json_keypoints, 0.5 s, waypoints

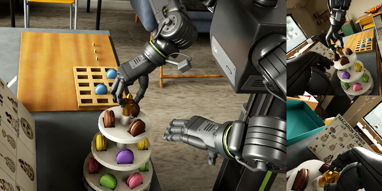R 435 189 272, 0 0 -100, 99 15 0, 25, tips 11 20 105, 20 57 106, 4 57 105, -9 35 47, -18 35 43. L 336 376 298, -3 -36 -93, -66 71 -25, 81, tips 13 10 103, 18 -89 104, 3 -90 105, -11 -90 102, -24 -88 86. Base. Camera 616 906 804, -24 -79 -57, -97 19 14
{"right": {"points": [434.2, 189.3, 391.8, 412.5, 185.9, 271.8, 457.0, 192.5, 271.9], "thumb": [11.4, 19.7, 104.5], "index": [20.3, 57.5, 105.6], "middle": [4.3, 57.1, 105.2], "ring": [-8.6, 34.9, 47.4], "little": [-18.3, 34.8, 42.5]}, "left": {"points": [339.8, 419.3, 409.7, 302.9, 411.7, 285.2, 369.4, 340.5, 310.5], "thumb": [12.6, 10.4, 103.3], "index": [17.7, -89.0, 104.2], "middle": [3.3, -89.5, 105.2], "ring": [-10.5, -90.1, 102.1], "little": [-23.6, -87.9, 85.7]}, "base": [0.0, 0.0, 0.000]}

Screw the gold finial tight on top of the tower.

{"right": {"points": [435.5, 189.0, 392.1, 427.3, 162.9, 272.1, 442.4, 215.4, 272.1], "thumb": [12.4, 15.9, 104.4], "index": [20.4, 63.9, 105.6], "middle": [5.2, 62.6, 105.3], "ring": [-8.6, 33.8, 52.5], "little": [-18.3, 32.8, 47.6]}, "left": {"points": [340.7, 418.8, 409.9, 303.6, 411.4, 285.4, 370.1, 340.2, 310.6]}, "base": [0.1, 0.2, 0.000]}
